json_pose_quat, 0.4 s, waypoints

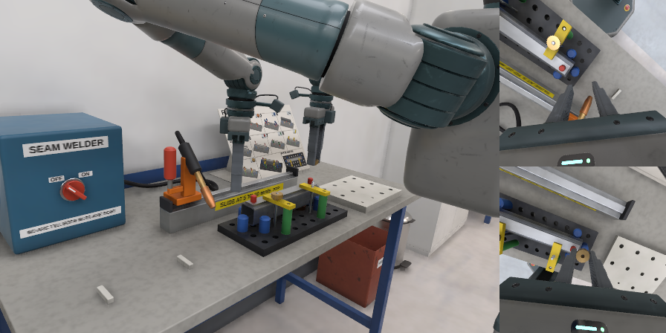R 506 -186 160, 0 0 -100, 22 -98 0, 29. L 494 155 157, 0 0 -100, -70 71 0, 44. Base. Camera -98 726 444, 67 -69 -28, -71 -71 6
{"right": {"position": [0.506, -0.186, 0.160], "rotation": [0.001, 0.994, 0.110, 0.002], "gripper": 0.029}, "left": {"position": [0.494, 0.155, 0.157], "rotation": [0.000, -0.379, 0.925, 0.001], "gripper": 0.044}, "base": [0.000, 0.000, 0.000]}

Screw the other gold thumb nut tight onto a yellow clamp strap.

{"right": {"position": [0.461, -0.127, 0.174], "rotation": [0.001, 0.950, 0.312, 0.002], "gripper": 0.001}}
